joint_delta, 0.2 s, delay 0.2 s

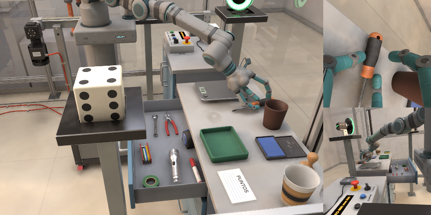R joints -47 92 -2 17 32 32 18, 657 719 181, 26 70 -67, 94 -1 35, 54, tips 0 -37 179, 32 18 179, -32 18 179. Camera 1642 194 836, -83 9 -55, 11 99 -1

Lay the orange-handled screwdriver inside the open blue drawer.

R501520488487497505503475t500513500i489494500m510494500
